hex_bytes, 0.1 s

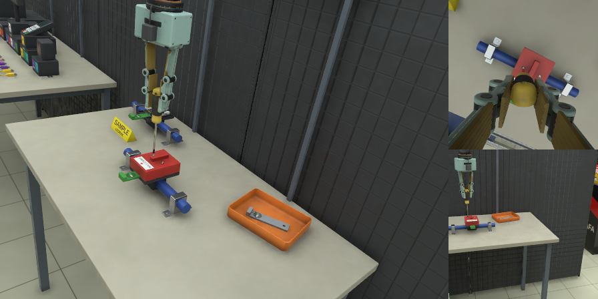R -126 378 942, 0 100 0, 85 0 -52, 32. Base. Camera 651, 7 47 88, 99 -16 0

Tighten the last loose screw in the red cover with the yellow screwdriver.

8008097FF800800606DEE800800800
